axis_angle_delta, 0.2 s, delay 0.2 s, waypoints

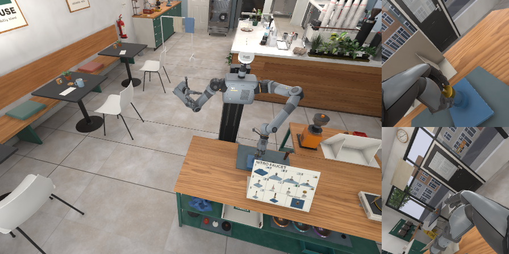R 417 -364 515, 42 91 1, 90 -42 -10, 96, tips 17 -13 122, 29 106 123, 6 107 125, -18 107 121. L 595 150 136, 1 1 -100, -98 21 0, 29, tips 17 -25 124, 26 -71 124, 6 -69 124, -13 -42 57. Base. Camera 1649 -283 1315, -74 -8 -67, -11 99 0

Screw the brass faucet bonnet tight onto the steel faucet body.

right position: 0.0 -0.1 0.0
left position: 0.1 -0.1 -0.1; rotation: 0.00 -0.02 -1.00 6.9; gripper: 1.5; thumb: 0.0 -0.5 -0.1; index: 0.0 0.2 0.0; middle: 0.0 0.3 -0.1; ring: 0.0 0.0 0.1
base: 0.0 0.0 0.0
